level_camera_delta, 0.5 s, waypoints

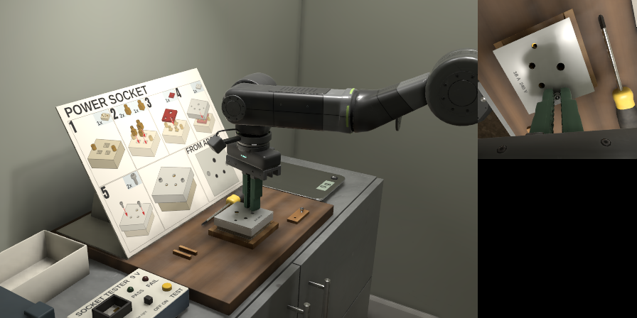R 33 473 976, 0 100 0, -65 0 76, 8. Camera 550, 0 36 93, 100 -1 0

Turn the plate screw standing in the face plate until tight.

R500500500500601500510
